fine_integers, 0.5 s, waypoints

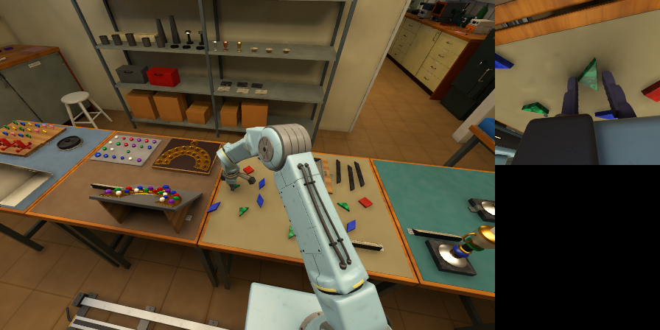R 544 355 19, 0 -1 -100, 100 3 0, 34. Base. Camera 20 198 703, 70 12 -71, 17 -99 0
54392,35513,1891,21819,22535,-83,3364,0,0,0

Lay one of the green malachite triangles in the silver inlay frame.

54392,35518,1939,21813,22536,-69,0,3,-24,0
